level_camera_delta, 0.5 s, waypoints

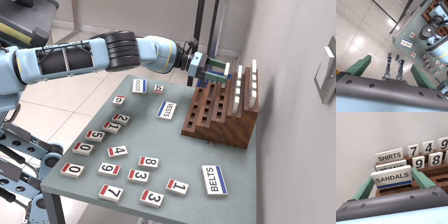R 237 460 917, 96 11 -24, -25 -1 -97, 99. L -115 210 1113, 0 100 0, 21 0 -98, 110. Base. Camera 594, 5 58 82, 100 -8 0

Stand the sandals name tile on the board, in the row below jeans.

R504521500500500500491 L500500500 B500500500
